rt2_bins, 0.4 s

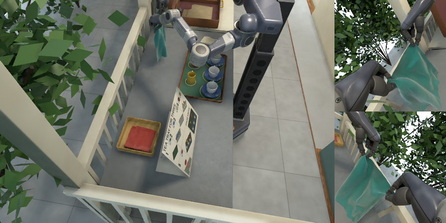R 616 -114 337, 21 15 -97, 79 56 26, 0, tips 14 39 126, 16 52 126, 6 44 67, -10 41 60, -21 40 54. L 615 67 336, 21 -15 -96, -79 55 -26, 0, tips 14 -40 123, 16 -54 125, 7 -45 63, -10 -43 56, -22 -42 51. Base. Camera 313 1353 1270, 10 -56 -82, -98 -17 0

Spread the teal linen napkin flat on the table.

0 108 119 126 124 133 127 255 128 128 128 128 128 128 128 128 128 128 128 128 128 128 128 108 119 126 132 133 130 255 128 128 128 128 128 128 128 128 128 128 128 128 128 128 128 128 128 128
